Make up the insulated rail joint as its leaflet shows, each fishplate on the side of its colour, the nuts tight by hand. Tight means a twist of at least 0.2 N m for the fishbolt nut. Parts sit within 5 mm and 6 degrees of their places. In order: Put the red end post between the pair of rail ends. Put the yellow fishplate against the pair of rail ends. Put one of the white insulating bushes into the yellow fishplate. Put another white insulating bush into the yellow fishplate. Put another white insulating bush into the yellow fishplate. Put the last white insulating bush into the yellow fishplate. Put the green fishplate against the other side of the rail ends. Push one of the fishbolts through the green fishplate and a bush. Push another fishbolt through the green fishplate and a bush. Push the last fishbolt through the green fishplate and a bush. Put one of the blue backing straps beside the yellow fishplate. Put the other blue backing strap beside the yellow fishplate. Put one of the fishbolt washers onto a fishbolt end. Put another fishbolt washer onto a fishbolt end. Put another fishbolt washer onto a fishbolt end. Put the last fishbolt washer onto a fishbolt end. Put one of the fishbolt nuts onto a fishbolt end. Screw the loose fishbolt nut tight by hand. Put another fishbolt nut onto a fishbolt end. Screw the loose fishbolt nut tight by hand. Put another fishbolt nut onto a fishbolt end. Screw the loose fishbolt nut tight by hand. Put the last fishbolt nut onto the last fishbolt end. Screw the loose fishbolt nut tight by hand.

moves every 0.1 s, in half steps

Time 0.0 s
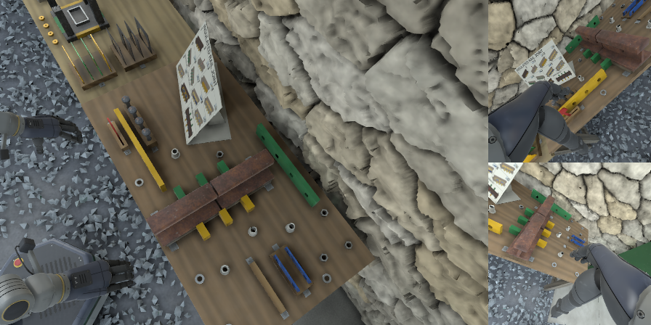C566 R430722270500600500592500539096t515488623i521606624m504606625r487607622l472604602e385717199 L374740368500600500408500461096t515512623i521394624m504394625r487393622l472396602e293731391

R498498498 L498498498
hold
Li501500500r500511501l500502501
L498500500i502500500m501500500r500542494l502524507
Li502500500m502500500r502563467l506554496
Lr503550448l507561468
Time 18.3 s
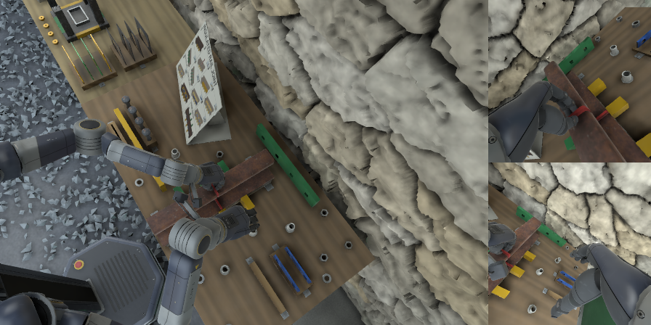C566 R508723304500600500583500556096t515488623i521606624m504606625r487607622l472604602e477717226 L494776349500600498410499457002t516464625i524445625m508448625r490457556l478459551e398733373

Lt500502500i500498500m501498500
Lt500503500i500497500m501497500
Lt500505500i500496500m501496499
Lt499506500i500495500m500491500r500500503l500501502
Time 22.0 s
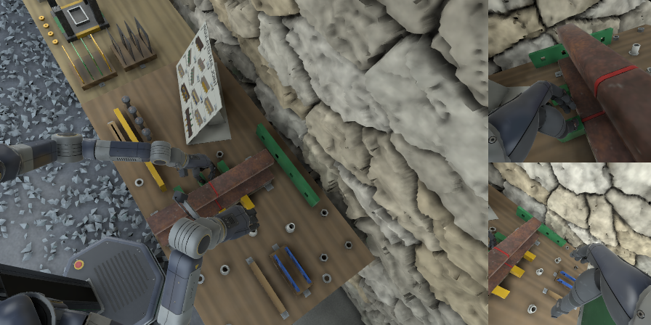C566 R508722304500600500583500556096t515488623i521606624m504606625r487607622l472604602e477717226 L486804367523591465417500444016t515469624i523438625m506438625r490460566l478461559e373754373

L505500489t500501500
L503500492
L501500494
hold
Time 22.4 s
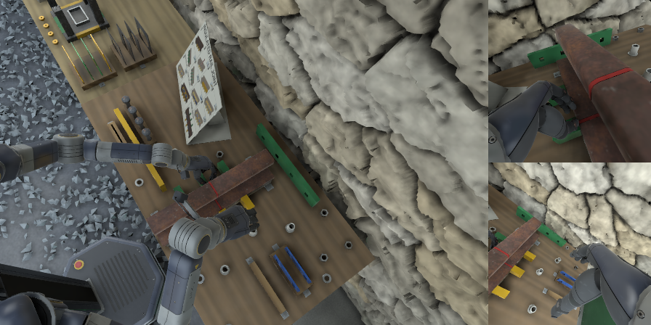C566 R508722304500600500583500556096t515488623i521606624m504606625r487607622l472604602e477717226 L487804365523591465417500444017t515469624i523438625m506438625r490460566l478461559e374754372

hold
L491498509
L486498518
L489498513
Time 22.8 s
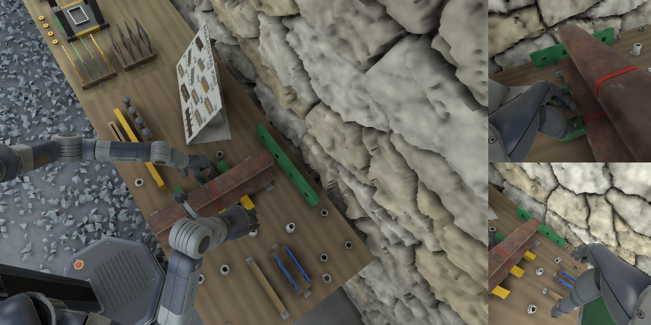C566 R508722304500600500583500556096t515488623i521606624m504606625r487607622l472604602e477717225 L486804368523591465417500444017t515469624i523438625m506438625r490460566l478461559e373754372

L494498503
hold
hold
L493482507e497490512
L489460513
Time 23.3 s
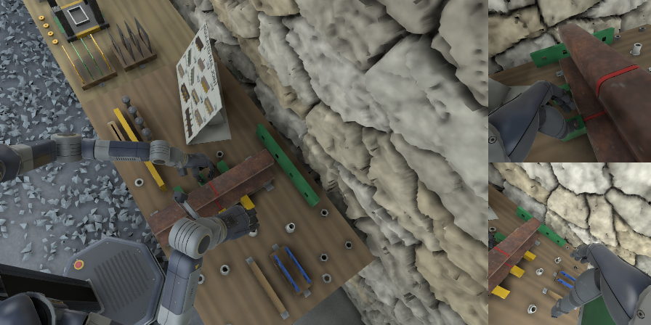C566 R508722304500600500583500556096t515488623i521606624m504606625r487607622l472604602e477717225 L485803368523591465417500444017t515469624i523438625m506438625r490460566l478461559e372754374

L494434505
L503416490
L512406479
L515408472e532466521
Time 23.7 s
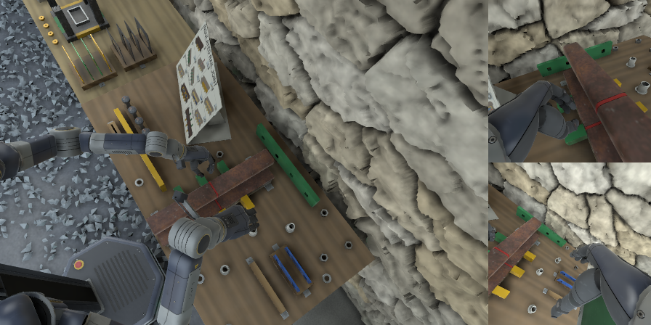C566 R508722304500600500583500556096t515488623i521606624m504606625r487607622l472604602e477717225 L486785367524591465417500444017t515470624i523438625m506438625r490460566l478461559e373750377

L519412470
L521420466
L521438464
L517460470
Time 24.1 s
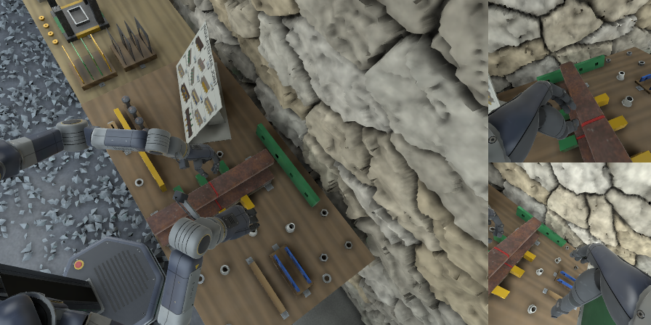C566 R508722304500600500583500556096t515488623i521606624m504606625r487607622l472604602e477717225 L491768360524591465417500444017t515470624i523438625m506438625r490460566l478461559e382743379

L508482483
L501494494
L498498500
hold
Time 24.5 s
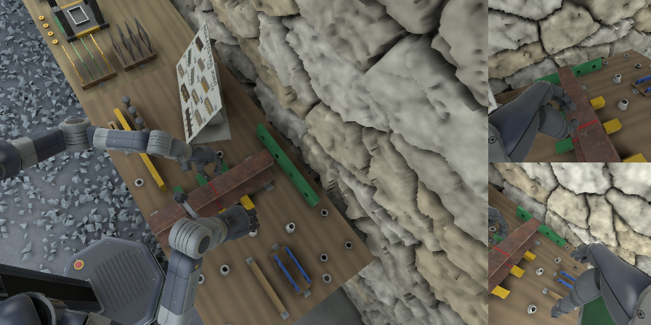C566 R508722304500600500583500556096t515488623i521606624m504606625r487607622l472604602e477717225 L492766357523591465417500444017t515470624i523438625m506438625r490460566l478461559e384742379

hold
hold
B502501500
B508502500
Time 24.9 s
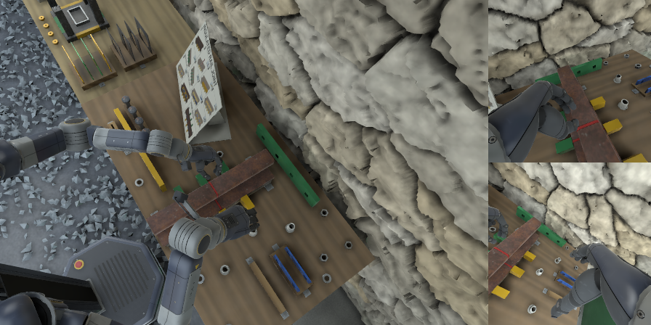C566 R508722304500600500583500556096t515488623i521606624m504606625r487607622l472604602e477717226 L492766358524591465417500444017t515470624i523438625m506438625r490460566l478461559e384742379

B516503500
B525505501
B533506501
B540508501
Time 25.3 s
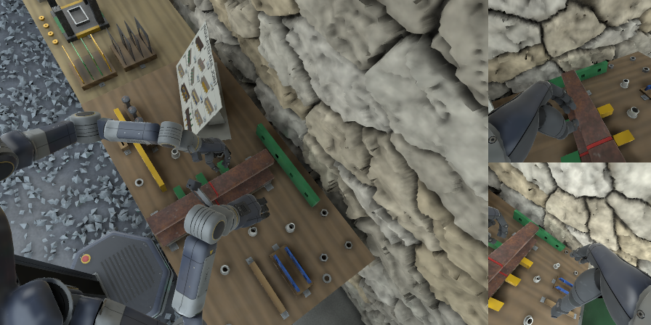C566 R515722311500600500583500556096t515488623i521606624m504606625r487607622l472604602e485717233 L499766365524591465417500444017t515470624i523438625m506438625r490460566l478461559e391742386

B544509501
B548509501
B549509501
B550510501
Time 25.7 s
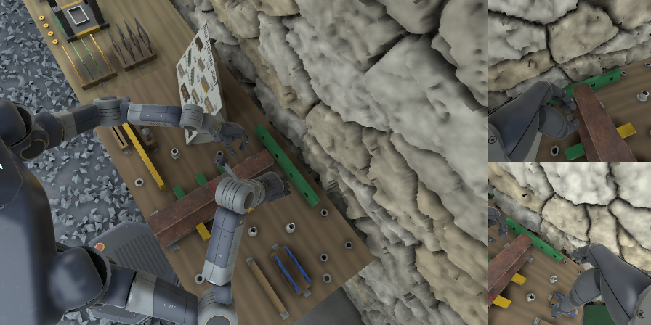C566 R532723329500600500583500556096t515488623i521606624m504606625r487607622l472604602e500717249 L516766383524591465418500443017t515470624i523438625m506438625r490460566l478461559e406742401

B548510501
B546509501
B542508501
B536507500
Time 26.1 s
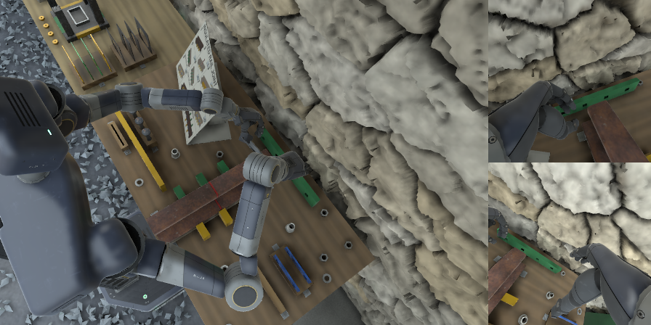C566 R546723344500600500582500557096t515488623i521606624m504606625r487607622l472604602e515717264 L530766398524591465418500443017t515470624i523438625m506438625r490460566l478461559e420742416

B529505500
B521504500
B513503501
hold
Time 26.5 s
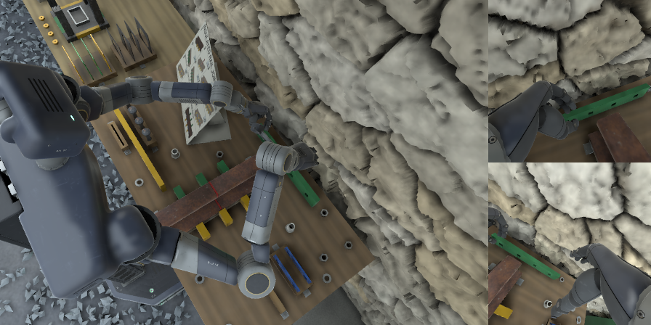C566 R552723350500600500582500557096t515488623i521606624m504606625r487607622l472604602e522717271 L536766404524591465418500443017t515470624i523438625m506438625r490460566l478461559e427742424

hold
hold
hold
hold
